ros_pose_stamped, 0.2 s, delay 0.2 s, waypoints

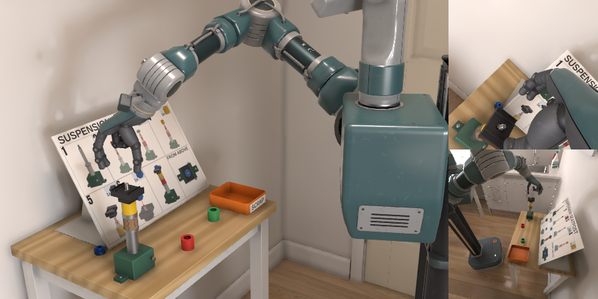R 567 -73 1015, 1 -1 -100, 97 -24 1, 67, tips 15 6 124, 23 88 125, 6 88 125, -10 40 66, -22 39 59. Base. Camera 137 979 1469, 18 -92 -36, -98 -18 -3
pose: {position: {x: 0.5672, y: -0.0731, z: 1.0145}, orientation: {x: 0.788, y: 0.615, z: 0.001, w: 0.004}}
gripper: {position: 0.0667}
thumb: {thumb_x: 0.0148, thumb_y: 0.0061, thumb_z: 0.1245}
index: {index_x: 0.0235, index_y: 0.0878, index_z: 0.1254}
middle: {middle_x: 0.0064, middle_y: 0.0878, middle_z: 0.1254}
ring: {ring_x: -0.0101, ring_y: 0.0401, ring_z: 0.0659}
little: {little_x: -0.0217, little_y: 0.0392, little_z: 0.0593}
base: {forward: 0.0000, left: 0.0000, turn_left: 0.000}

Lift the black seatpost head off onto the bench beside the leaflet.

pose: {position: {x: 0.5570, y: -0.0678, z: 0.9921}, orientation: {x: 0.838, y: 0.545, z: 0.001, w: 0.004}}
gripper: {position: 0.0670}
thumb: {thumb_x: 0.0148, thumb_y: 0.0060, thumb_z: 0.1244}
index: {index_x: 0.0234, index_y: 0.0880, index_z: 0.1254}
middle: {middle_x: 0.0063, middle_y: 0.0882, middle_z: 0.1254}
ring: {ring_x: -0.0102, ring_y: 0.0402, ring_z: 0.0659}
little: {little_x: -0.0210, little_y: 0.0393, little_z: 0.0585}
